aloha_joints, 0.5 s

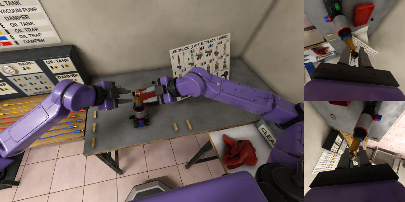R joints 62 64 118 130 68 55 127, 465 -71 224, 37 70 -61, -87 2 -50, 28. L joints 57 45 125 124 51 71 127, 478 6 230, 35 -69 -63, 86 -2 50, 28. Torso joints 763. Base. Camera 123 -16 651, 59 -13 -80, -22 -98 0
[0.992, 0.785, 2.184, 2.162, 0.882, 1.240, 2.210, 0.30, 1.079, 1.121, 2.066, 2.273, 1.179, 0.964, 2.209, 0.30, 0.763, 0.000, 0.000, 0.000]

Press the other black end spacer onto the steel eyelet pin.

[0.931, 0.821, 2.208, 2.202, 0.909, 1.180, 2.213, 0.30, 1.079, 1.121, 2.066, 2.273, 1.178, 0.964, 2.210, 0.30, 0.763, 0.000, 0.000, 0.000]
